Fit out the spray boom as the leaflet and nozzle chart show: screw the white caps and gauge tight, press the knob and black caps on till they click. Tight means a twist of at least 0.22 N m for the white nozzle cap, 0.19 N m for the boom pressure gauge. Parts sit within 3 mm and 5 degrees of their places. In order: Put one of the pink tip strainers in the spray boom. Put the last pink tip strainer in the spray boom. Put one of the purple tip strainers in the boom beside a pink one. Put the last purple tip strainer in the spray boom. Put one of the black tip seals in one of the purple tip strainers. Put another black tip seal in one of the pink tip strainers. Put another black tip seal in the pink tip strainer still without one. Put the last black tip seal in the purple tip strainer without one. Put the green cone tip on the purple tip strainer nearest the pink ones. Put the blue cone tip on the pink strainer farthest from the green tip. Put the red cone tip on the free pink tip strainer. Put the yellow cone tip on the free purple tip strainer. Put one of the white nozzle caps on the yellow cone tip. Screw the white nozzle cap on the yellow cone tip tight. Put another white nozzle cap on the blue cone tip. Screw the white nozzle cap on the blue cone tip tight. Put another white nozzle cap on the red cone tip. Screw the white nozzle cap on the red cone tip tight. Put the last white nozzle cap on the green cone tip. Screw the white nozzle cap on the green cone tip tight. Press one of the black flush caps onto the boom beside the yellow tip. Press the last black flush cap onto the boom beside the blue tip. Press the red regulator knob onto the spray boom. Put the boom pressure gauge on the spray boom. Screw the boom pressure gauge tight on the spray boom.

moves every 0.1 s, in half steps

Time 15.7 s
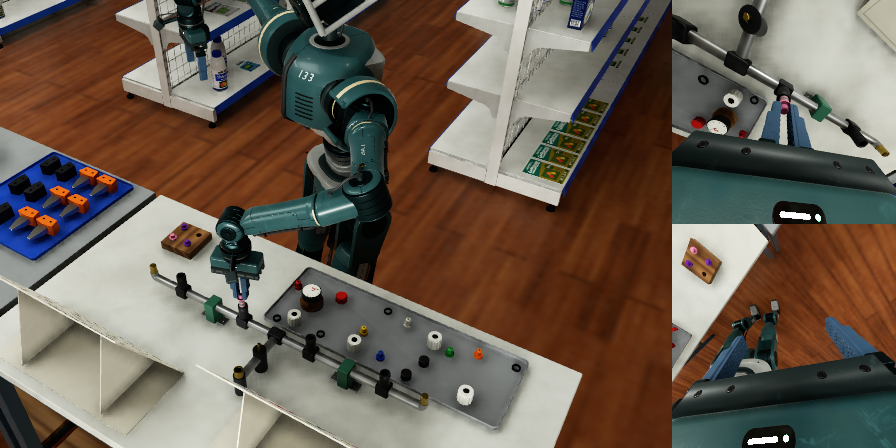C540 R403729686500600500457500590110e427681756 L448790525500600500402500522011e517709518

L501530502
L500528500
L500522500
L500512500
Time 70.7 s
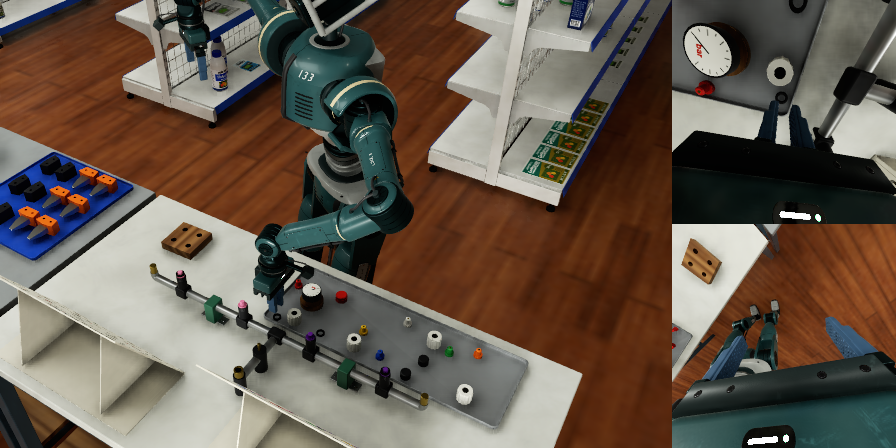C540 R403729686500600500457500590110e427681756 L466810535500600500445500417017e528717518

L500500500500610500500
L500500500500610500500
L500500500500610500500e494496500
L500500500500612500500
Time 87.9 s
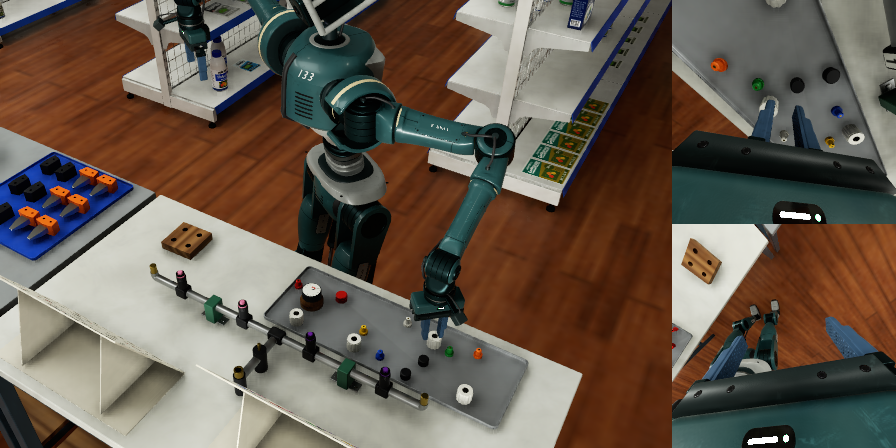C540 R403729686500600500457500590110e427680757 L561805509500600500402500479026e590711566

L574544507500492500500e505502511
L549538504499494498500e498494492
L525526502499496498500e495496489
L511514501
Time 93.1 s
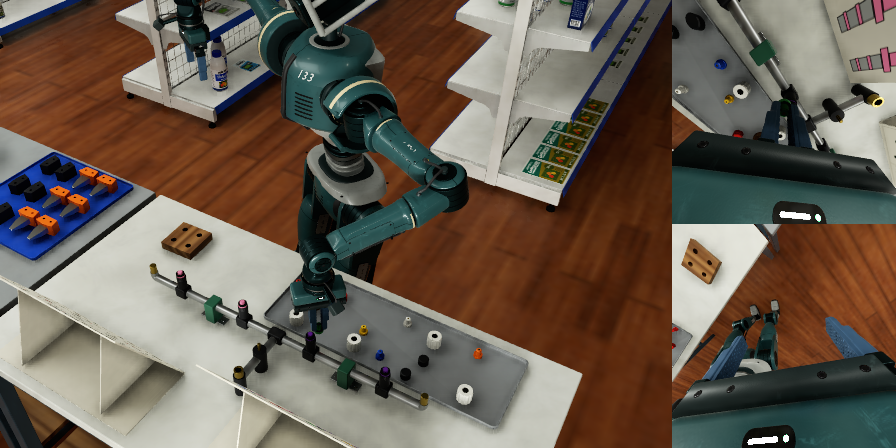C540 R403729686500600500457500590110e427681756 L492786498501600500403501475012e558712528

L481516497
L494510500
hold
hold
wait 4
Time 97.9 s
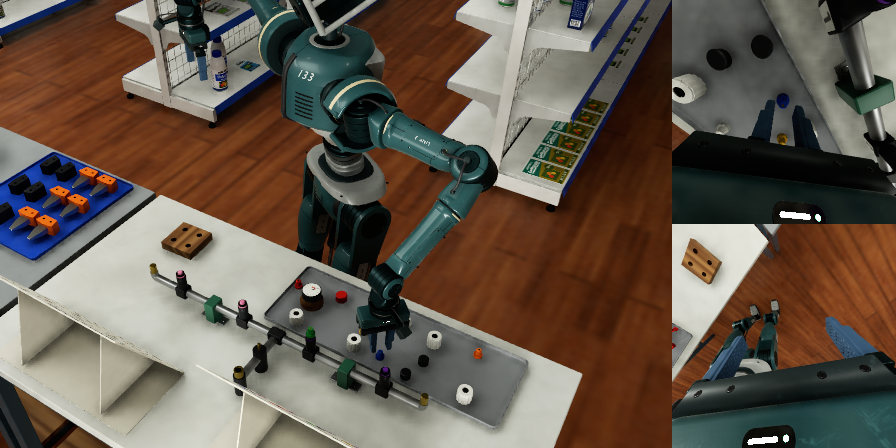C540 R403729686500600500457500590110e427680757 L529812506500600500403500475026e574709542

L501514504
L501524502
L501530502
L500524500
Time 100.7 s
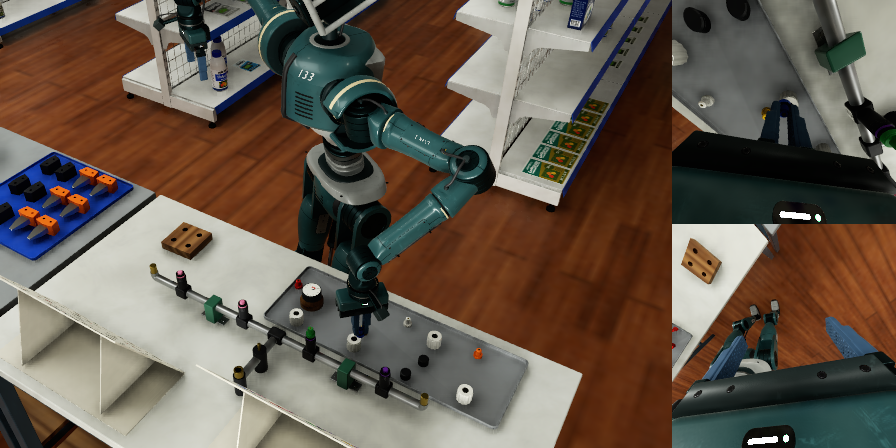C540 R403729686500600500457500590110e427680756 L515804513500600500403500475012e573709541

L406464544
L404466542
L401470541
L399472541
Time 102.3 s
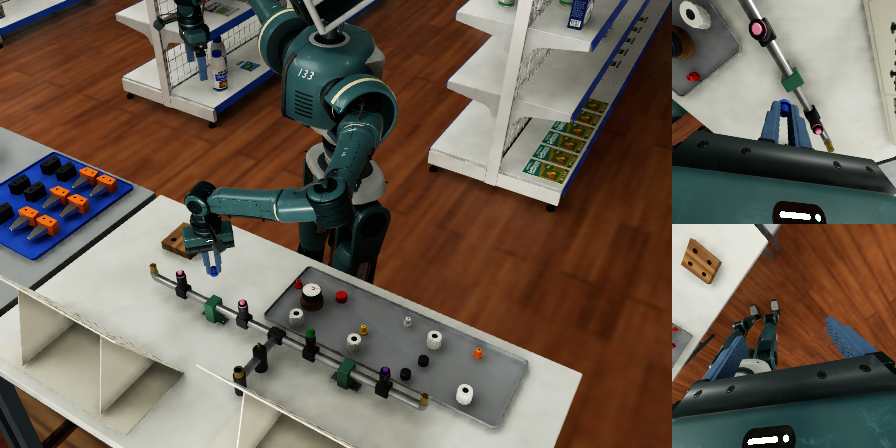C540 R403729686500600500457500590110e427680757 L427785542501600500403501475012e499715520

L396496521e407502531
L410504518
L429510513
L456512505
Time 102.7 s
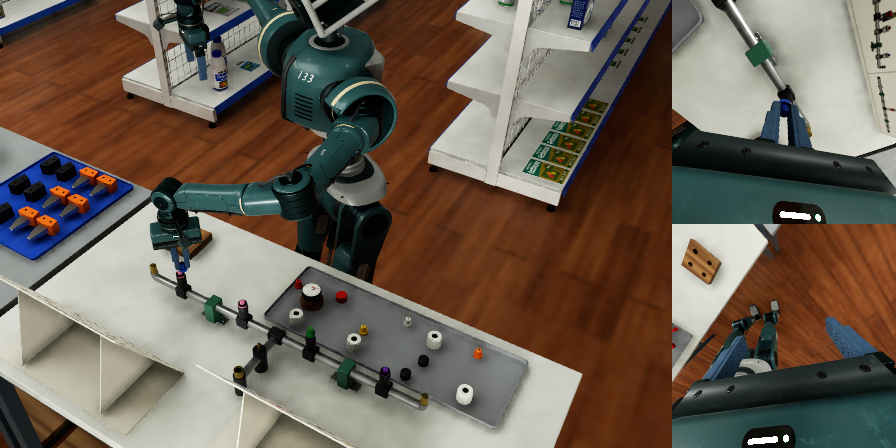C540 R403729686500600500457500590110e427681756 L409786545500600500403500475012e481716527

L480514501
L494510500
hold
hold
L500500500
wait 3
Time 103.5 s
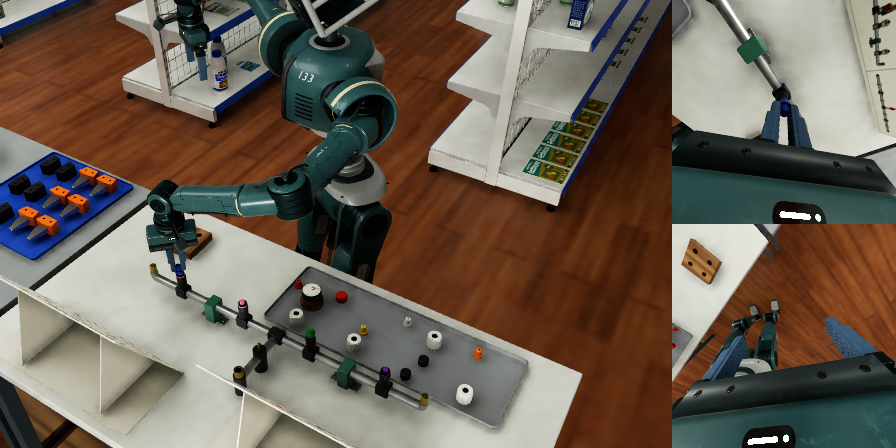C540 R403729686500600500457500590110e427681756 L408788545500600500403500475012e479717528

L499504511
L497510519
L497516519
L497516513
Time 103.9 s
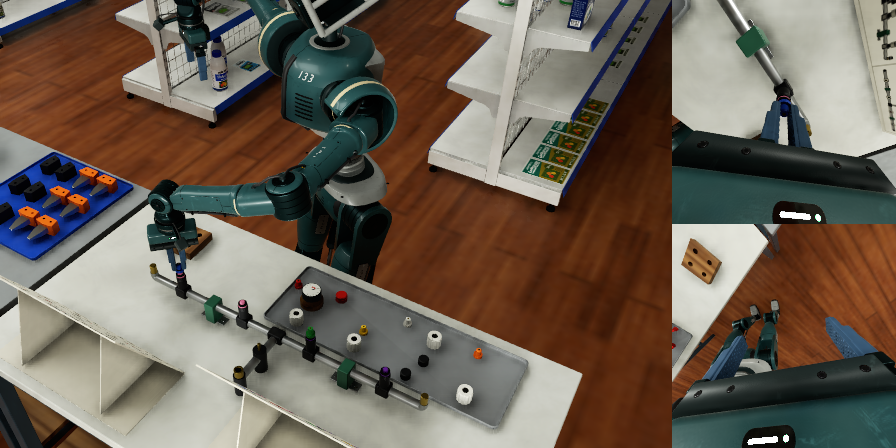C540 R403729686500600500457500590110e427681756 L407790549500600500403500475012e477718529

L498514507
L499512502
L500508500
hold
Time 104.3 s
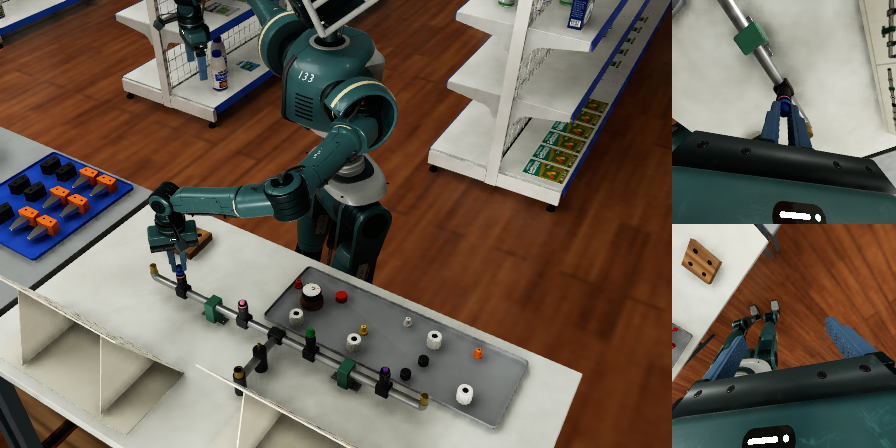C540 R403729686500600500457500590110e427681756 L407792549500600500403500475012e477719530

hold
L500504500500500500514
hold
hold
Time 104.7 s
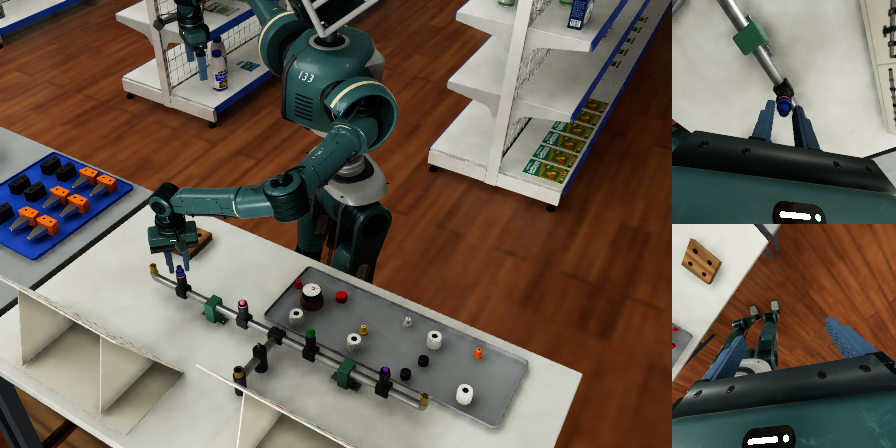C540 R403729686500600500457500590110e427681756 L407792549500600500403500475026e477720530

hold
L500492500
L500478500
L506466500500496500500
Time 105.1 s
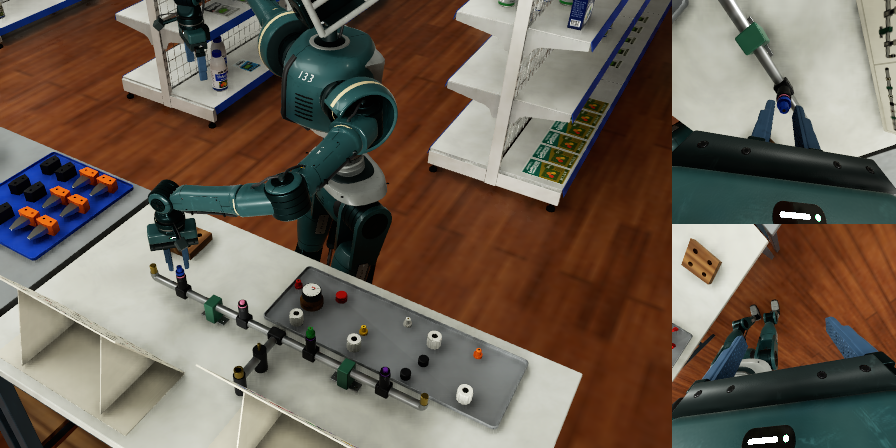C540 R403729686500600500457500590110e427681756 L407790549500600500403500475026e477719529

L515458502502488499500
L537464507500480500500
L565482512500476500500
L589502516499476498500
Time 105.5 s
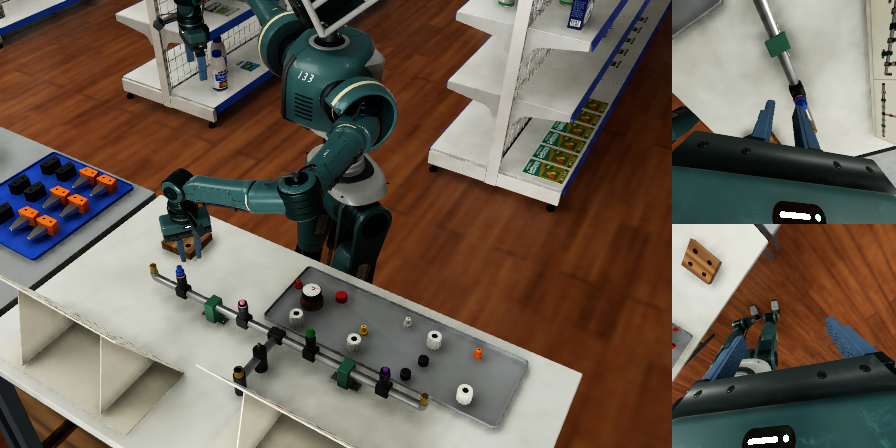C540 R403729686500600500457500590110e427681756 L417784551499600500408499461026e484715525

L600516519501474498500
L603526520502474499500
L602532518500474500500
L600536519499476498500e572506483
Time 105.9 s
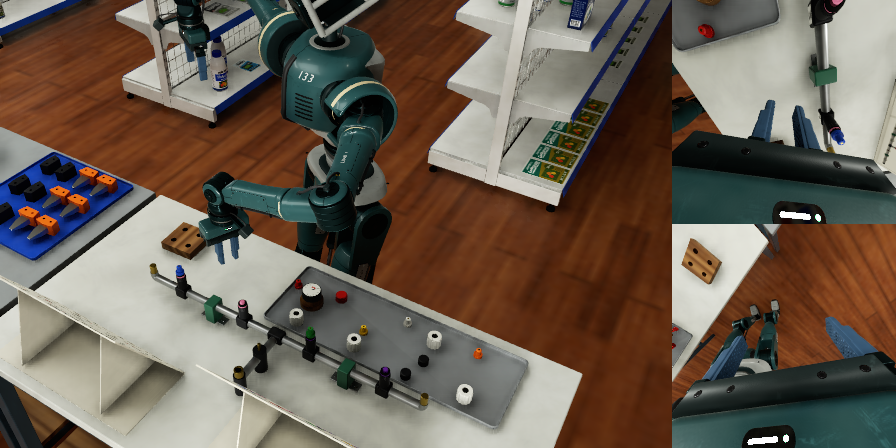C540 R403729686500600500457500590110e427681756 L439790555499600500417499444026e500717520

L598540519501476498500e569506488
L598542519502474499500
L598546518500474500500
L596548518499476498500
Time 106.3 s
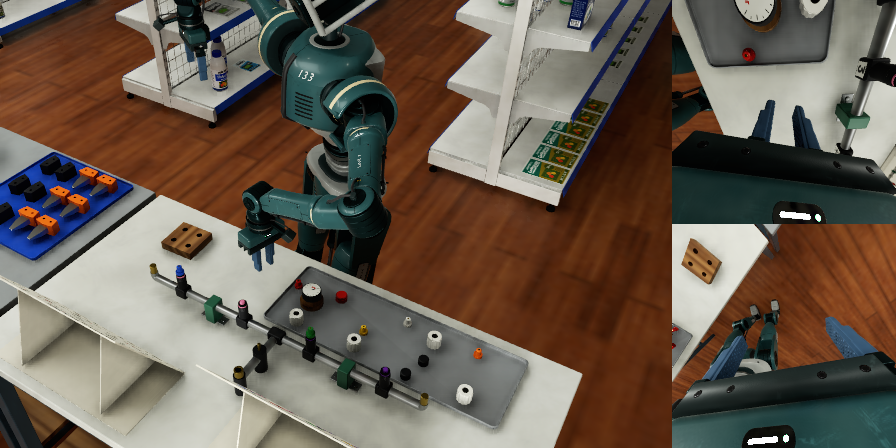C540 R403729686500600500457500590110e427681757 L460799559499600500429499430026e516719518

L592550519499476498500
L581546516500474500500
L567542511502474499500
L546534509502478499500
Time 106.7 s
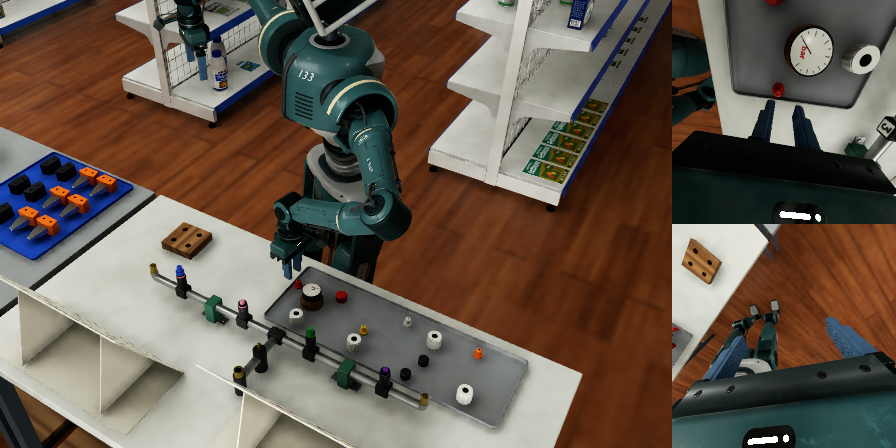C540 R403729686500600500457500590110e427681757 L476809563500600500444500417026e528722519

L524524506500484500500
L509514504499490498500
L502506501
L500502500500498500500
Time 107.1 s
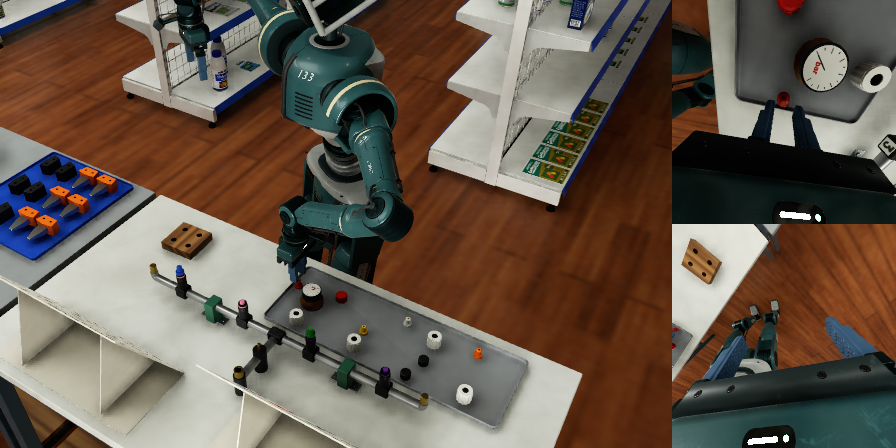C540 R403729686500600500457500590110e427680757 L478811563500600500449500414026e529724519

hold
hold
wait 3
L500506500
L500514500
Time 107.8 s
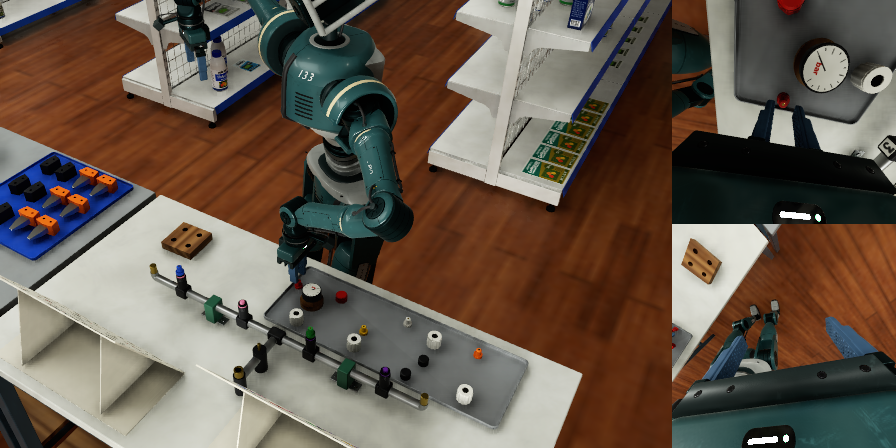C540 R403729686500600500457500590110e427680756 L478812563500600500449500414026e529724519

L500524500
L500530500
L500524500e484506500
L500516500
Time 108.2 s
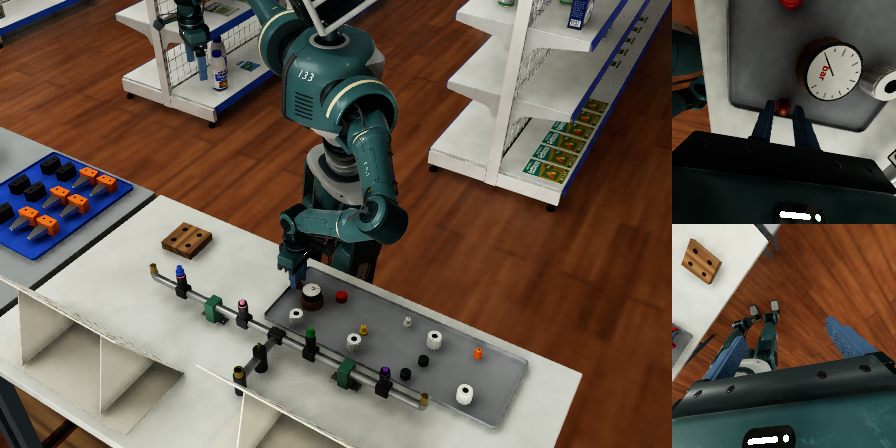C540 R403729686500600500457500590110e427680756 L478818563500600500449500414026e526726519

hold
L501502502
hold
L500500500500500500483
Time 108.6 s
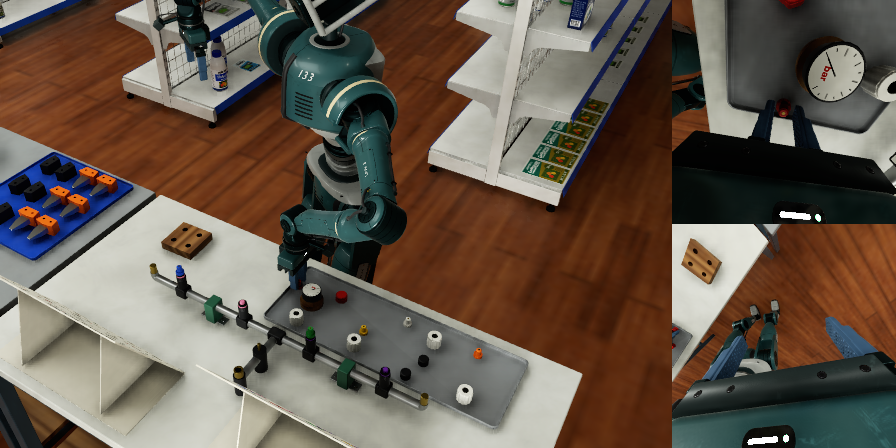C540 R403729686500600500457500590110e427680756 L478818563500600500449500414025e525726519

hold
hold
hold
hold
L500500500500500500497
L500500500500500500497
L500500500500500500505
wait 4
L500490500
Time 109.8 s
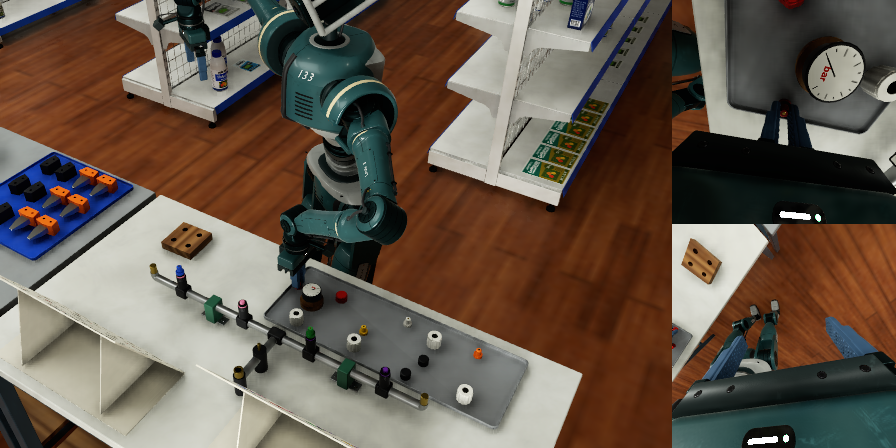C540 R403729686500600500457500590110e427680756 L478818563500600500449500414012e526726519

L497476497
L490460484
L480448470
L467440453
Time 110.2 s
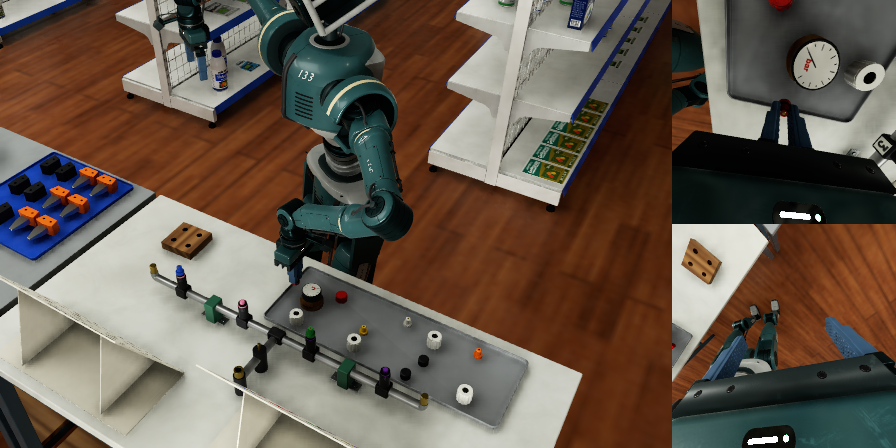C540 R403729686500600500457500590110e427680756 L477812561500600500449500414012e529722519

L459440440
L455444433
L450448430
L450452428
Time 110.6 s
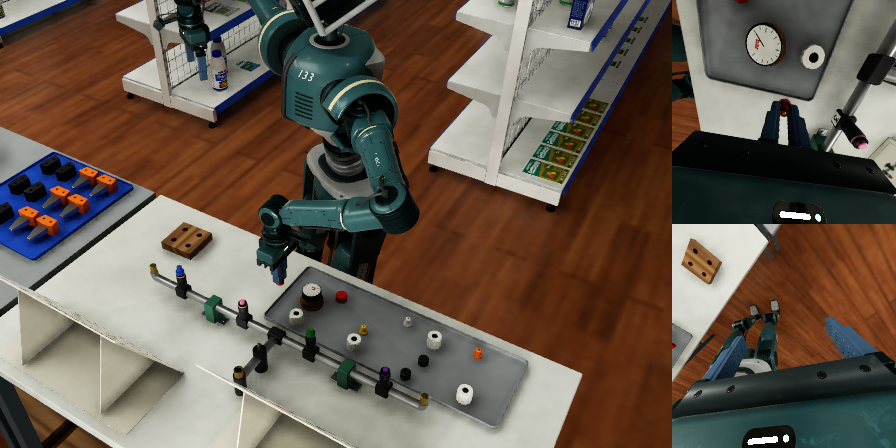C540 R403729686500600500457500590110e427680756 L467798546500600501449501414012e532717519

L449456427
L449460427498500501500
L450464428
L457476439e472486495
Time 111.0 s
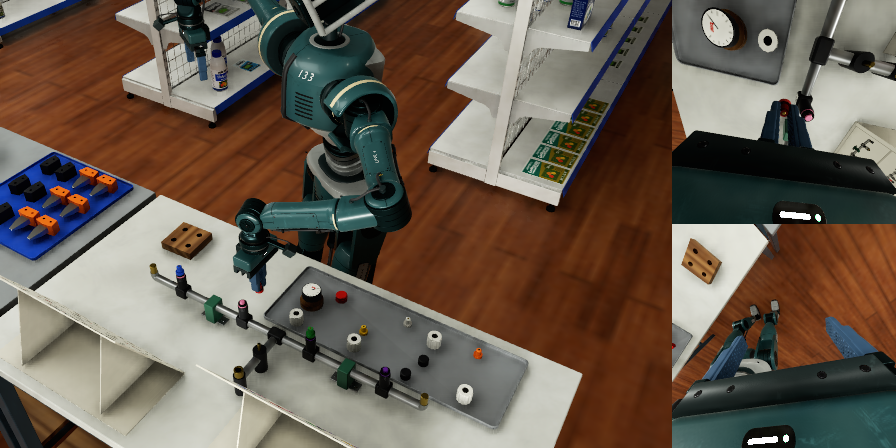C540 R403729686500600500457500590110e427680756 L456789531500600501449500414012e527716518

L467488453e472488497
L480498470e481498499
L490504484
L496504493
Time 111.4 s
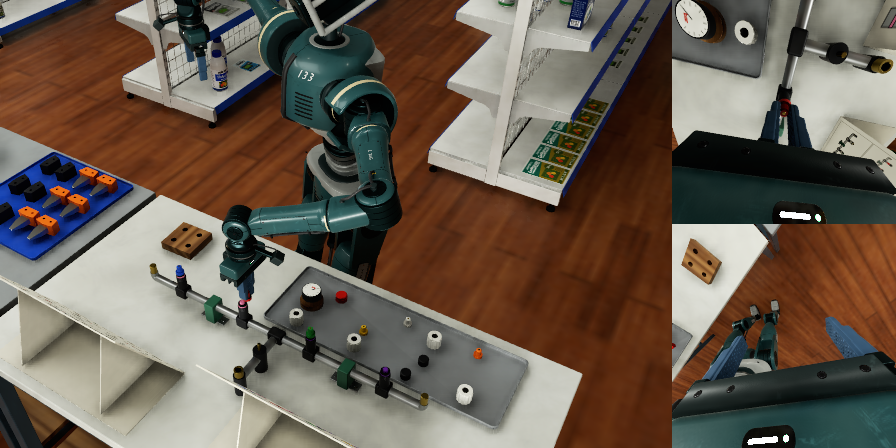C540 R403729686500600500457500590110e427680756 L451788524500600500449500414012e523714518

hold
hold
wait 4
L493506506
L484512510
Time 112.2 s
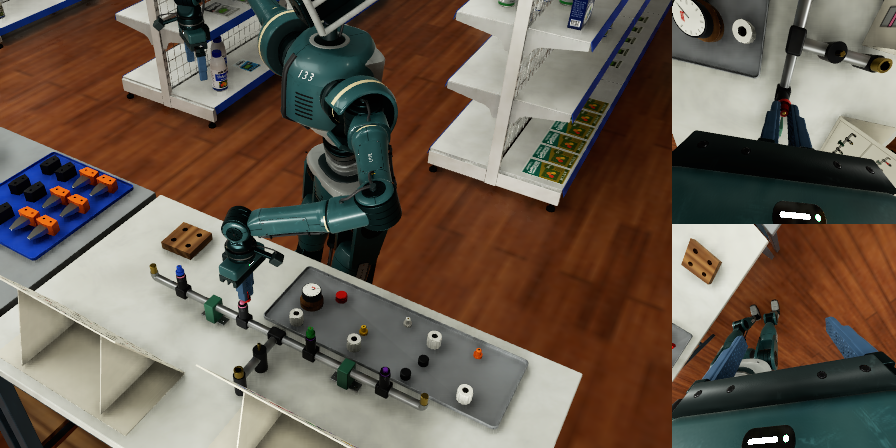C540 R403729686500600500457500590110e427680756 L451788524500600500449500414012e523715518

L484516510
L489516507
L497514503
L498512501
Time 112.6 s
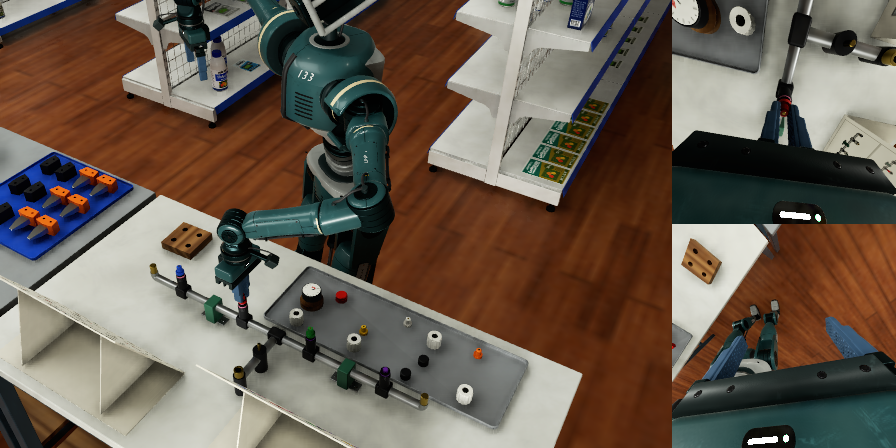C540 R403729686500600500457500590110e427680756 L448791525500600500449500414012e520716518

L500508500
hold
hold
L500502500500500500514
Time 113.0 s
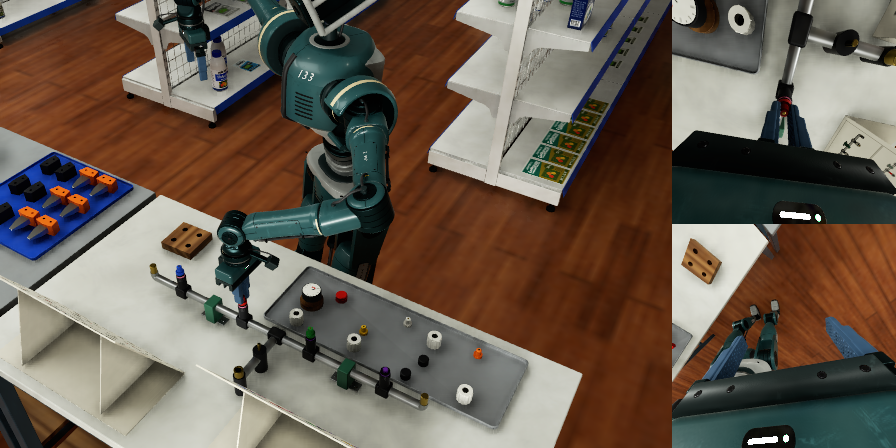C540 R403729686500600500457500590110e427680756 L448792525500600500449500414012e519716518

hold
hold
hold
L500496500
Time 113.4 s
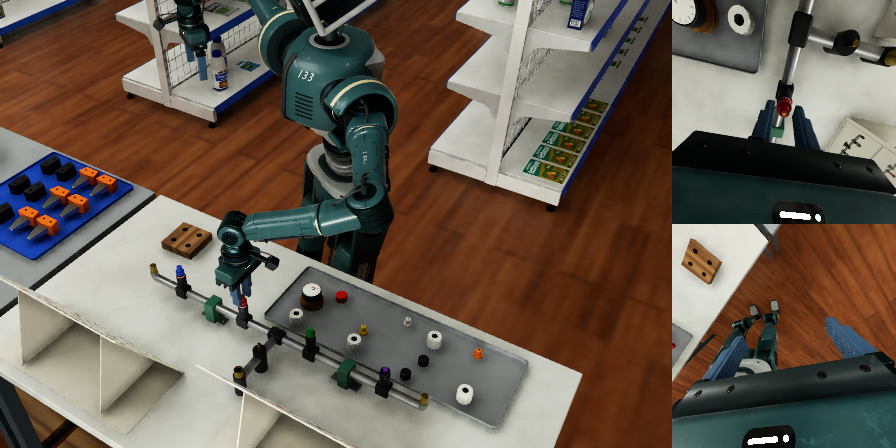C540 R403729686500600500457500590110e427680756 L448793525500600500449500414026e519716518

L500486500
L502474499
L512464499500494500500
L525460500500486500500
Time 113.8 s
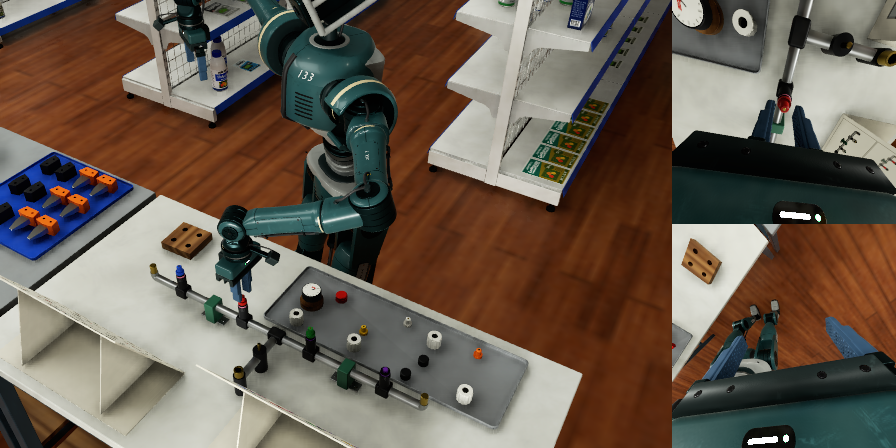C540 R403729686500600500457500590110e427680756 L449789525500600500450500414026e521715518

L553472498500480500500
L581492499500478500500
L599510499500478500500
L603522498499478498500
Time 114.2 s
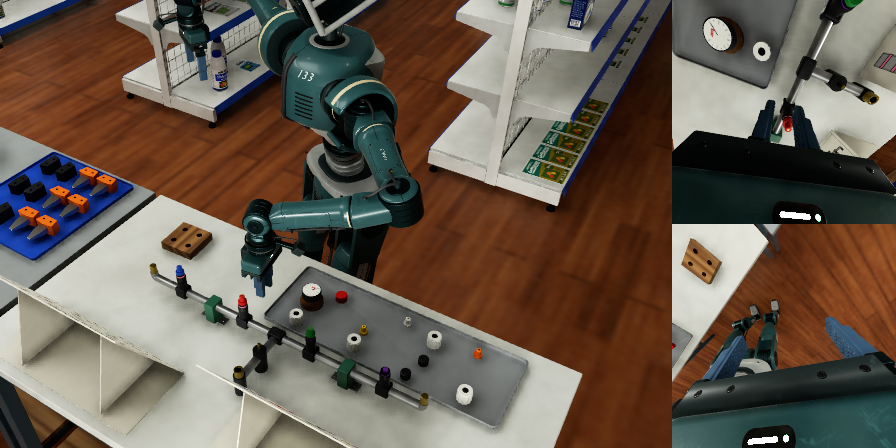C540 R403729686500600500457500590110e427680756 L465785525499600500465499406026e538714520

L601530498499478498500
L599536501502478499500
L599538501502478499500
L599540499500478500500e578490544
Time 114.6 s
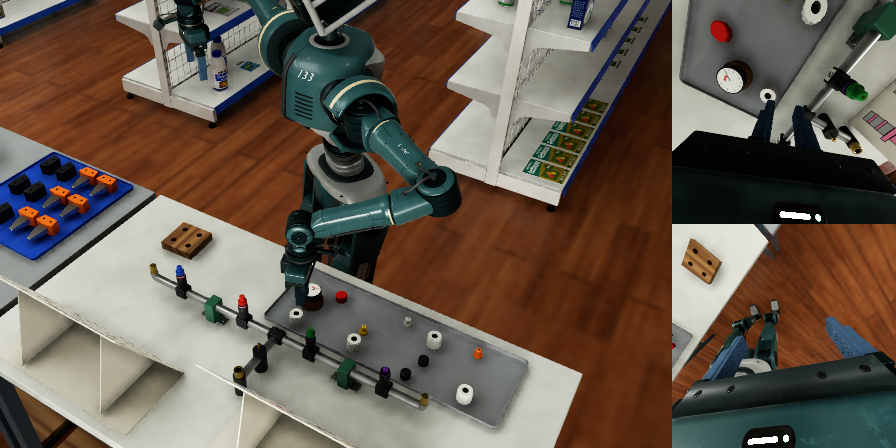C540 R403729686500600500457500590110e427680756 L486792525500600500481500402026e556712528

L597542499500478500500e570492546
L595544500500478500500e562490548
L593546498500480500500e549488543
L591550499499480498500e543484538
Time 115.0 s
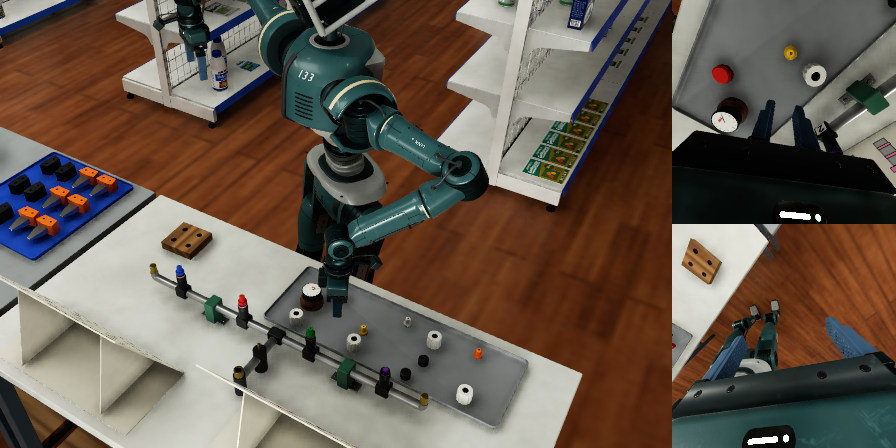C540 R403729686500600500457500590110e427681756 L507802525500600500497500400026e570710538

L576546498499478498500e528490528
L556540500500478500500
L535528499500482500500
L516516500500488500500
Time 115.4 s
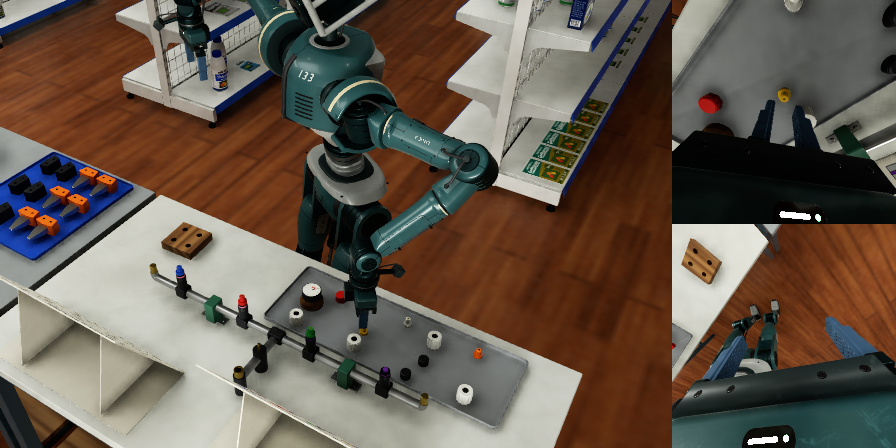C540 R403729686500600500457500590110e427681756 L519811525500600500512500401026e575708542

L506508498
L500504500500498500500
hold
hold
hold
